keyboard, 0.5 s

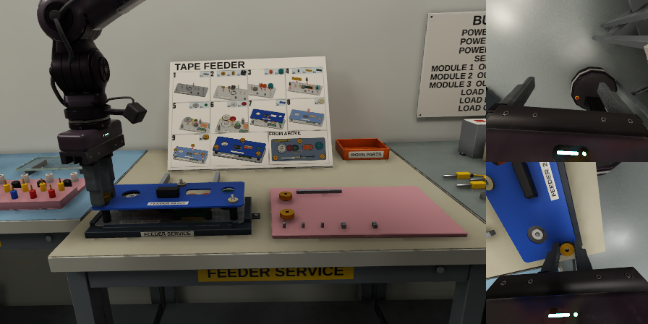R -250 239 576, 0 100 0, -20 0 -98, 25. L -429 150 268, 0 100 0, 65 0 76, 110. Base. Camera 307, -1 31 95, 100 4 0

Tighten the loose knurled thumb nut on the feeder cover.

R> e56 x24
